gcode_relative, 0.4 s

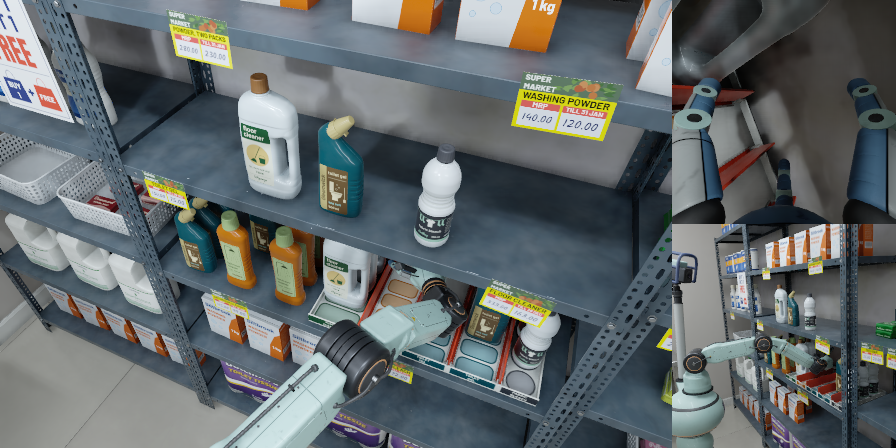R 833 -122 130, 86 49 -17, 50 -71 50, 142, tips 0 -82 147, 71 41 146, -71 41 147. Base. Camera -69 -286 1071, 66 30 -69, 41 -91 0

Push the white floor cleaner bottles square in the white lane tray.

G91 G1 X-43.4 Y10.6 Z-0.1 A-0.2 B0.4 C9.1 S142.1
